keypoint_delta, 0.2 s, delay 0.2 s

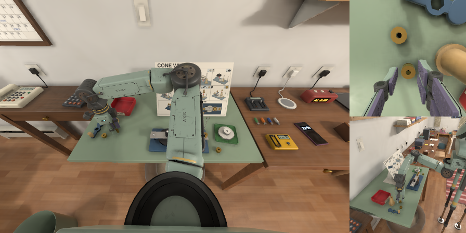R -319 513 358, 0 100 0, -25 0 97, 33. Base. Head 1 49. Camera 543, 0 75 66, 100 0 0

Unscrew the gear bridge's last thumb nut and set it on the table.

R537431511490500498511500502 E500500
